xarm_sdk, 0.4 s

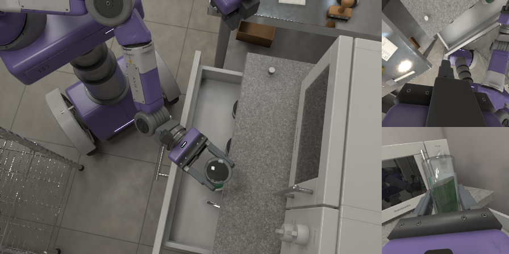R 629 100 233, 95 26 16, 28 -96 -9, 60. L 378 295 371, 0 0 -100, 0 -100 0, 0. Camera 675 -11 1040, -22 14 -97, 56 83 0
right.set_servo_cartesian([628.5, 99.7, 232.9, -28.9, -79.3, -135.4])
right.set_gripper_position(541)
left.set_servo_cartesian([377.9, 294.7, 371.2, -180.0, 0.1, 0.0])
left.set_gripper_position(0)

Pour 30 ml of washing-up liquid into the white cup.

right.set_servo_cartesian([625.9, 105.8, 237.1, -12.2, -80.0, -151.9])
right.set_gripper_position(452)
left.set_servo_cartesian([377.5, 295.1, 371.2, -180.0, 0.0, 0.0])
